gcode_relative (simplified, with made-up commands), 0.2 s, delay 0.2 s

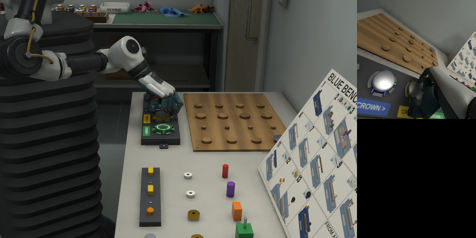R 236 -377 25, 1 -1 -100, 71 -70 1, 24, tips 17 20 106, 16 74 108, 6 43 69, -10 41 61, -22 40 55. Base. Camera -411 -1452 551, 50 77 -39, 84 -54 2

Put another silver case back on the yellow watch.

G91 G1 X0.5 Y0.1 Z-0.1 A0.0 B-0.1 C0.5 S25.8
M100 (thumb) -0.9 -3.1 0.5
M100 (index) -0.2 4.6 0.7
